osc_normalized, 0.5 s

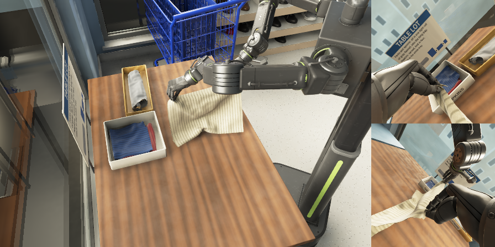R 425 46 1028, 13 17 -98, 58 79 21, 0, tips 12 28 104, 18 39 104, 4 42 107, -11 39 103, -23 40 92. L 620 224 1028, 21 13 -97, -82 -52 -24, 0, tips 12 -29 106, 19 -39 105, 4 -41 106, -11 -38 102, -23 -40 92. Base. Camera 127 1059 1906, 31 -60 -74, -90 -43 -3

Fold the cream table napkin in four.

[0.018, -0.027, 0.232, 0.076, -0.051, -0.023, 1.00, 0.000, 0.000, 0.000, 0.000, 0.000, 0.000, 0.000, 0.000, 0.000, 0.000, 0.000, 0.000, 0.000, 0.000, 0.000, 0.028, -0.064, 0.234, 0.057, -0.076, -0.114, 1.00, 0.000, 0.000, 0.000, 0.000, 0.000, 0.000, 0.000, 0.000, 0.000, 0.000, 0.000, 0.000, 0.000, 0.000, 0.000, 0.000, 0.000, 0.000]
